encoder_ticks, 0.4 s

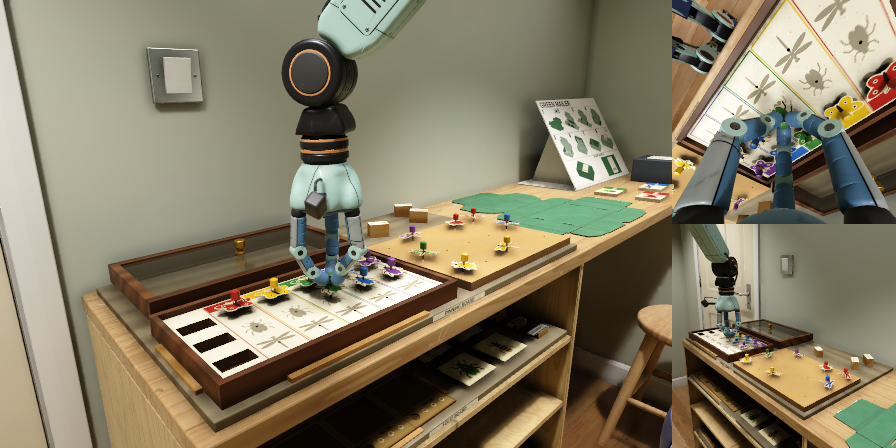R joints -26 21 107 -7 45 18, 404 202 67, 0 -2 -100, 97 23 0, 5, tips 0 -11 146, 9 5 146, -9 5 147. Torso joints 247. Base. Camera -35 561 291, 74 -62 -27, -65 -76 -3
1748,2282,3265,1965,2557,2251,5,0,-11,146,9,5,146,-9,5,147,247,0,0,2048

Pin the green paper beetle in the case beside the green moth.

1750,2288,3272,1964,2544,2252,0,0,1,140,-8,-3,136,7,-4,136,247,0,0,2048
